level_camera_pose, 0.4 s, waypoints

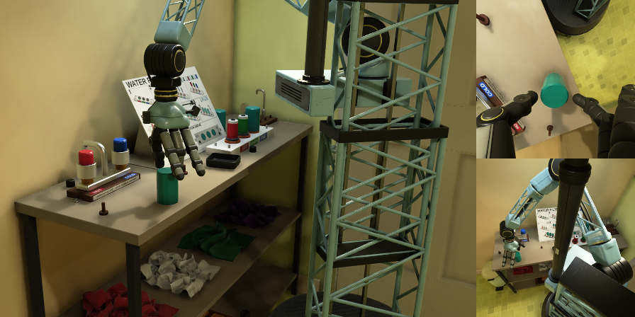R -175 445 1327, 1 100 -2, 58 -3 -82, 65, tips 0 -46 176, 30 121 161, 0 43 178, -30 121 160. Camera 1400, 1 30 95, 100 -3 0
R456611582501600498558497418065t500500500i500500500m500500500r500500500

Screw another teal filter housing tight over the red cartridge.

R456614582501600498558497418041t500508500i500504496m500492500r500503497
